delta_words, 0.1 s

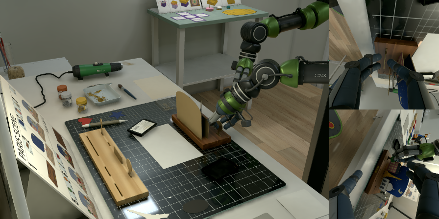R 248 532 1097, -33 54 -77, -8 -83 -55, 99, tips 0 -59 146, 12 57 146, -12 57 147. L 177 564 953, -14 87 46, -91 7 -41, 13, tips 0 15 146, 12 -14 146, -12 -14 146. Base. Camera 634, 0 47 88, 100 0 0

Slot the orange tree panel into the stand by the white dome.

R right 0 tipaway 0 open 1t500500500i500500500m500500500 L right 2 up 31 near 7 tipaway 0 open 5t500503500i500497500m500497500 B500500500
